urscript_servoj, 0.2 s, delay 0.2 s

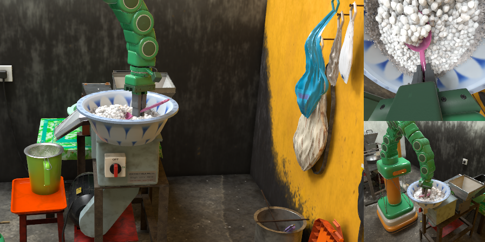R joints -19 14 17 22 -39 18 -107, 666 9 806, -5 -11 -99, 78 62 -10, 9. Camera 479 -1682 1398, 18 92 -34, 98 -18 5
servoj([-0.3309, 0.2520, 0.2942, 0.3850, -0.6820, 0.3074, -1.8673])
rq_move(231)

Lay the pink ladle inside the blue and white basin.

servoj([-0.4769, 0.2849, 0.4406, 0.2567, -0.4700, 0.4603, -2.2802])
rq_move(255)
